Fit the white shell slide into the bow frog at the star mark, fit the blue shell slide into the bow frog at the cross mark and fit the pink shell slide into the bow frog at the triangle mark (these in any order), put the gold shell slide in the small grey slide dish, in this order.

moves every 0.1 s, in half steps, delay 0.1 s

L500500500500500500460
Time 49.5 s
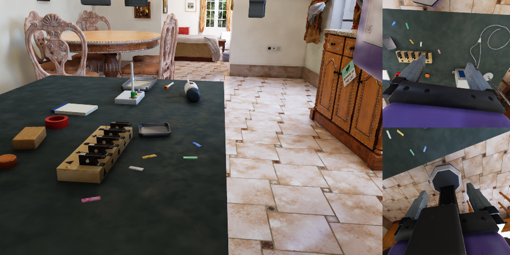C519 R535501437500600500522500598094e579437508 L481497351500600500478500403094e548444300

L504512513499496498460
L514530535499488492461
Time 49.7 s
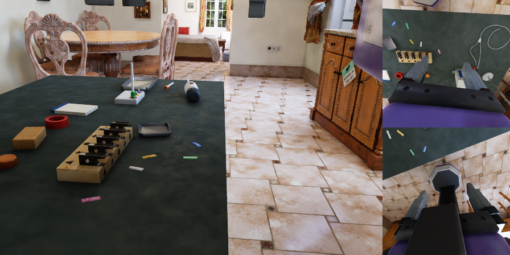C519 R535501437500600500522500598094e579437508 L481497351500600500478500402064e548444300

L526554563497478486500
L534572588498472482500e462488551
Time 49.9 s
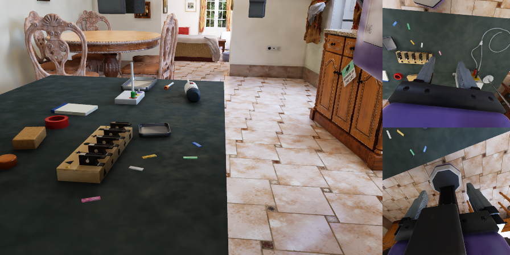C519 R535501437500600500522500598094e579437508 L482500354503600500482500402040e547444302

L538586601497468480500e453492562
L540590607499466479500e449500568
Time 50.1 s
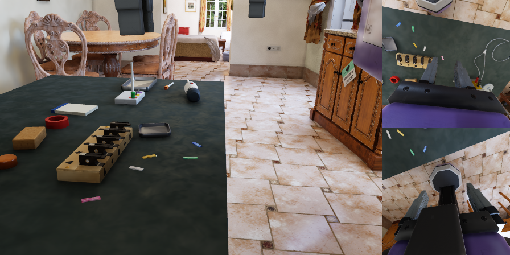C519 R535501437500600500522500598094e579437508 L485507362509600499491500400040e544442306

L540592607501464478500e448506570
L540592607503464478500e448514570
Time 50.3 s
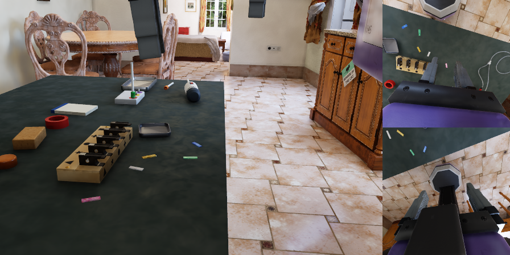C519 R535501437500600500522500598094e579437508 L489515372515599499502499400040e539442313

L541592609505464477500e447522569
L539592609508464478500e449532568
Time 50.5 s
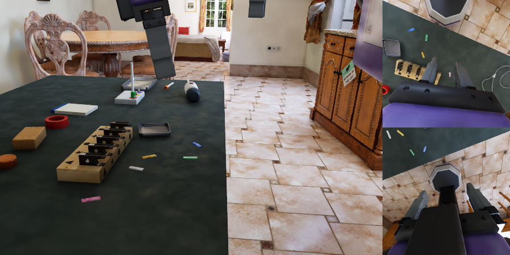C519 R535501437500600500522500598094e579437508 L493524381522597502513499401040e534443319

L539592609508462480500e452540565
L538592607508462480500e454548564
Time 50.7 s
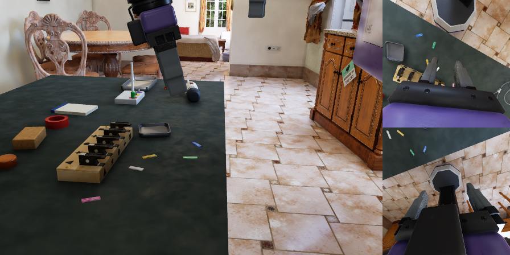C519 R535501437500600500522500598094e579437508 L496532391529596506524499403040e530445326

L538594607510464480500
L538594605512464479500
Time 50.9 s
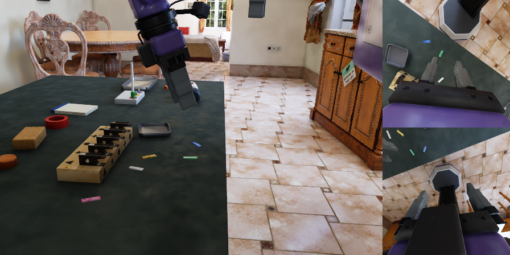C519 R535501437500600500522500598094e579437508 L500540401534594511535499406040e525449332

L533592597511466484500
L529582585510470486500
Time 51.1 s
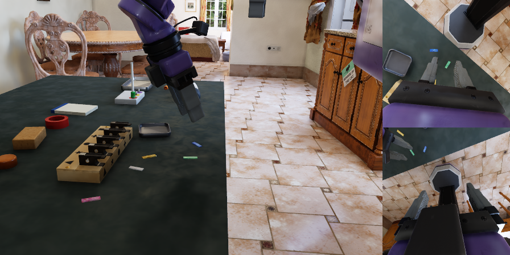C519 R535501437500600500522500598094e579437508 L503549410538591518545499411040e522454338

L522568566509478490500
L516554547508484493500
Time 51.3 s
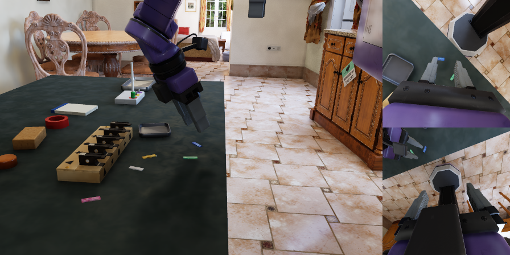C519 R535501437500600500522500598094e579437508 L506556418540588523552499415040e519460343

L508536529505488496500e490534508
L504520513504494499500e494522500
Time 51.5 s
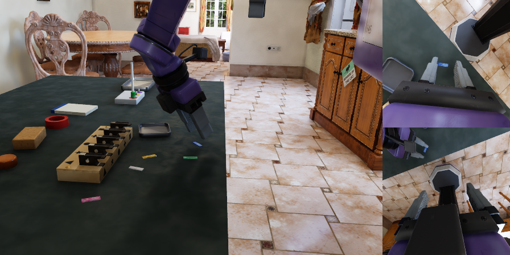C519 R535501437500600500522500598094e579437508 L507561421541587527556499417040e518464346

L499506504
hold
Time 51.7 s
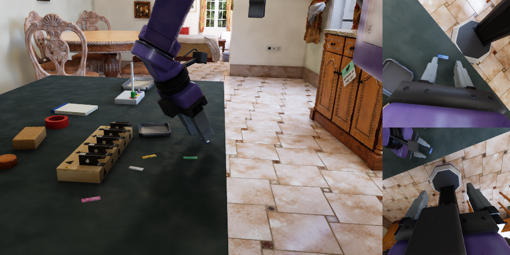C519 R535501437500600500522500598094e579437508 L508563422541587528558499418040e517466346

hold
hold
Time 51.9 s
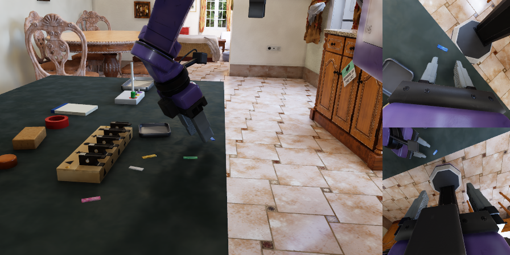C519 R535501437500600500522500598094e579437508 L508563422541587529558500418040e517466346

L510480509500508500500
L520464523500518500500
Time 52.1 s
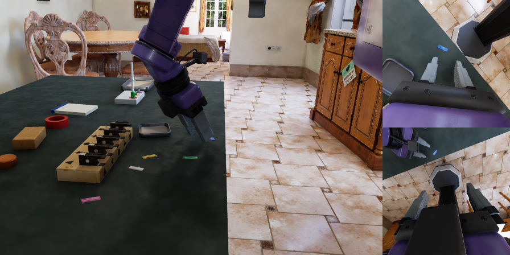C519 R535501437500600500522500598094e579437508 L508563423541587529558500418040e517466346

L537470540500530500500
L544494549500536500500
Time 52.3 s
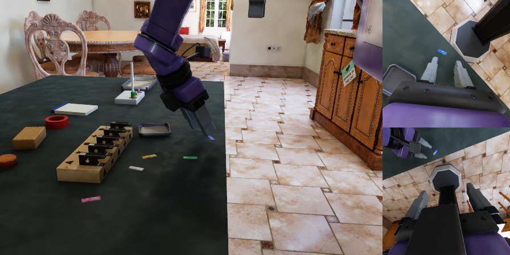C519 R535501437500600500522500598094e579437508 L510559425543587526552500415040e517465347

L540520543500532500500
L527530529500522500500
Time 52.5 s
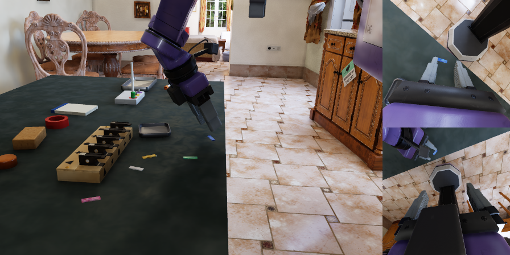C519 R536501437500600500522500598094e579437508 L514559429545587521542500409040e518465352

L513524513
L504510505500504500500
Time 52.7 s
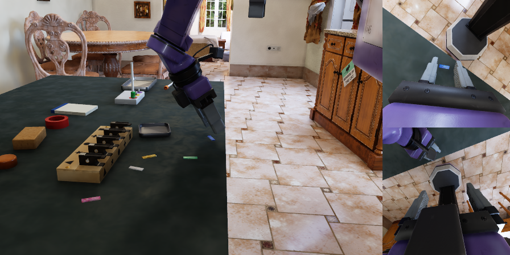C519 R535501437500600500522500598094e579437508 L516562432547587518536500407040e517467357

hold
hold
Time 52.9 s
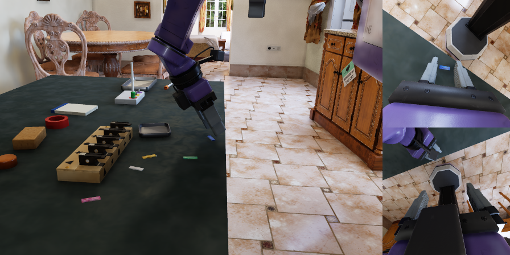C519 R535501437500600500522500598094e579437508 L516562432547587517535500406040e517468358

L500500500
L500502500500500500494
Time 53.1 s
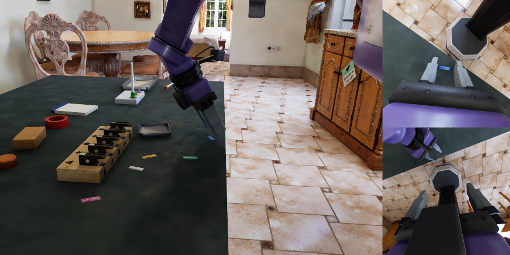C519 R535501437500600500522500598094e579437508 L516562432547587517535500406040e517468358

L501512497500502500500
L501522497
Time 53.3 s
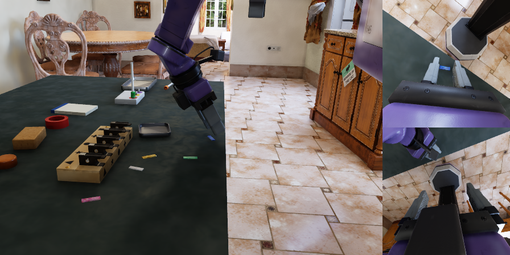C519 R535501437500600500522500598094e579437508 L516563432547587517535500406034e517468358

L502526499500502500500
L500520500
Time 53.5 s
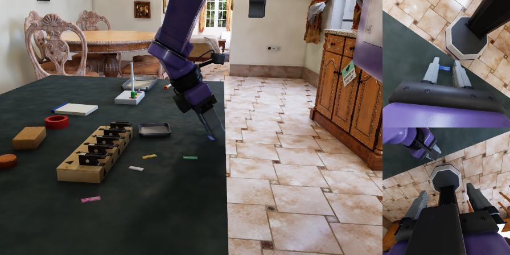C519 R535501437500600500522500598094e579437508 L516565432547587517534500406034e517469358

hold
L500504500
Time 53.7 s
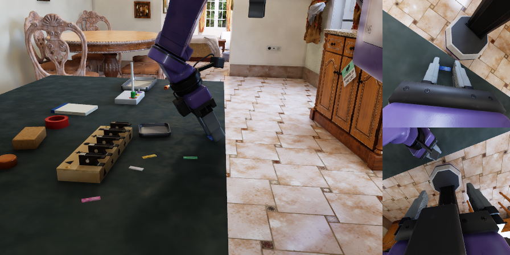C519 R535501437500600500522500598094e579437508 L516566432547587517534500406034e517471359

hold
hold
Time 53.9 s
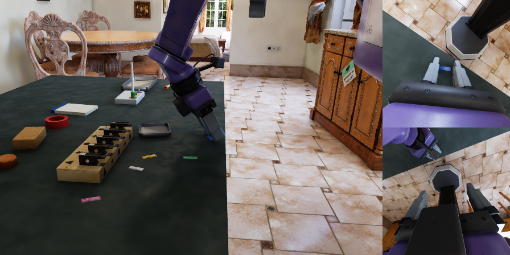C519 R536501437500600500522500598094e579437508 L516566432547587517534500406034e517471359

L500504500500500500491
hold
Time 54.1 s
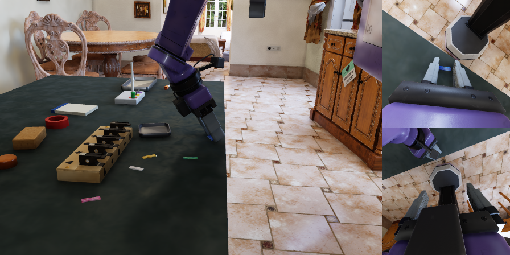C519 R536501437500600500522500598094e579437508 L516566432547587517534500406033e517471359

hold
hold
L500506500498500501497
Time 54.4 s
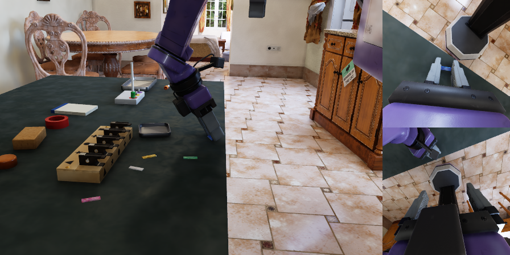C519 R536501437500600500522500598094e579437508 L516566432547587517534500406027e517471359

L502506499496500508500
L499502498496498512500
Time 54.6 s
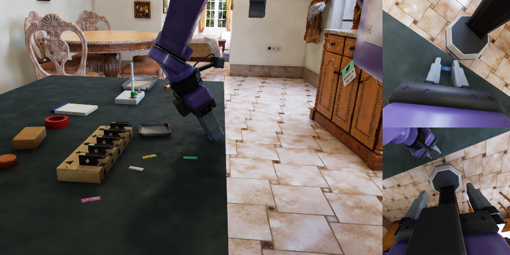C519 R536501437500600500522500598094e579437508 L516566432547587517534500406027e517471359

L492478496497494505500e502480487
L478448492502486493500
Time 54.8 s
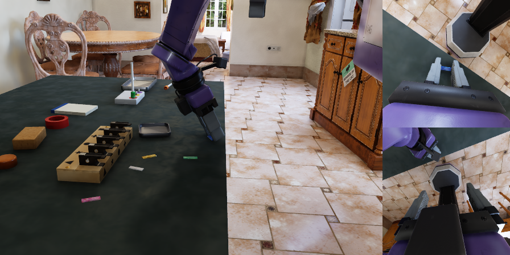C519 R536501437500600500522500598094e579437508 L516566432543589516535500406027e518469360

L450428483505464490500
L423430473504444494500
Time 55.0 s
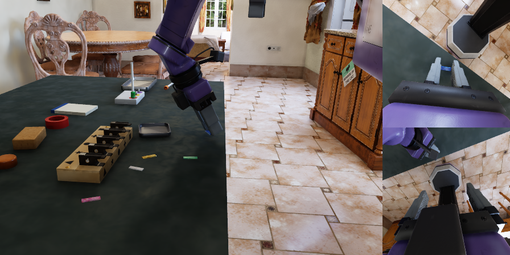C519 R535501437500600500522500598094e579437508 L514561431544588519539500408027e517467357

L402448466501428497500
L392466462500422500500
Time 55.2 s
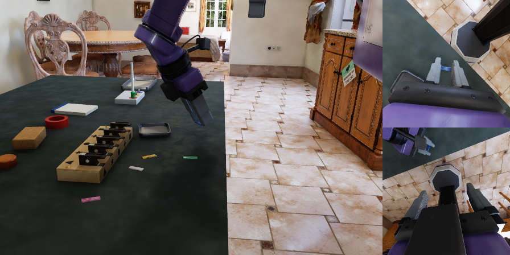C519 R535501437500600500522500598094e579437508 L506555429541587528556500417027e518464352

L387482460498418501500e507482451
L387490460498418501500
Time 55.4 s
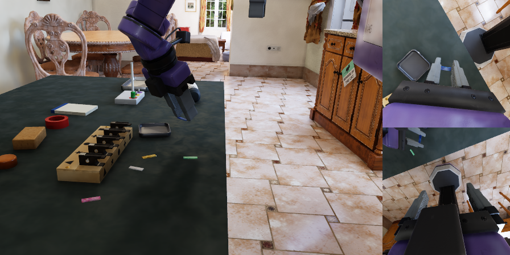C519 R535501437500600500522500598094e579437508 L497552425533587537575500434027e518461347

L392496461500422500500
L401498464501430502500
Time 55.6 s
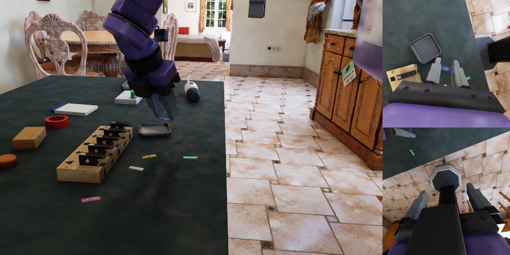C519 R535501437500600500522500598094e579437508 L486551422523587544589499455027e519460343

L418504469501442502500
L435510477498454501500
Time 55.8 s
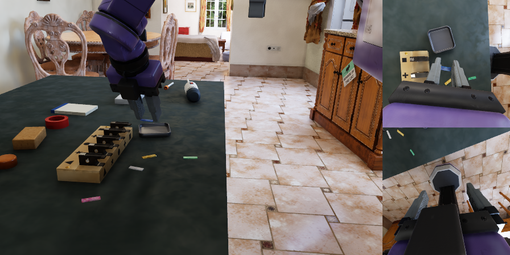C519 R535501437500600500522500598094e579437508 L477551419513587548597500475027e519459341

L458518487498472501500
L477524495
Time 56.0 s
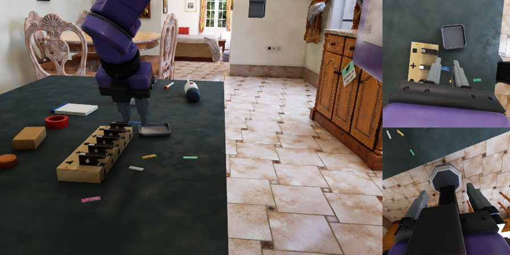C519 R535501437500600500522500598094e579437508 L472552417506587549599499489027e519459341

L491518499
hold
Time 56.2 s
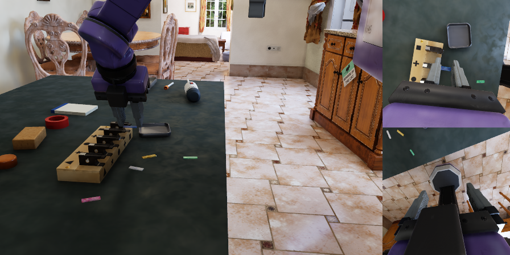C519 R535501437500600500522500598094e579437508 L470555416505587549600499492027e519460342

L502502499
hold
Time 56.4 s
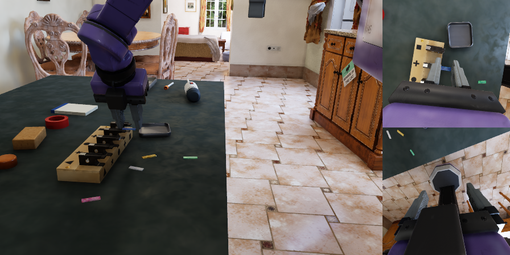C519 R535501437500600500522500598094e579437508 L470555416504587549600500492027e519461342

hold
L501502502
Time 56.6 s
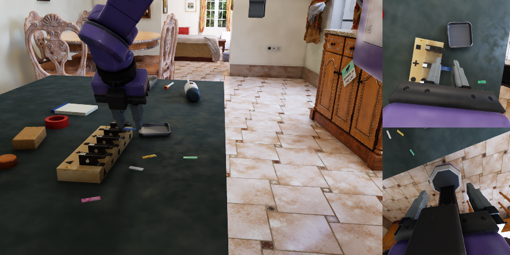C519 R535501437500600500522500598094e579437508 L470555416504587549600500492027e519461342

L501504502
L501506502
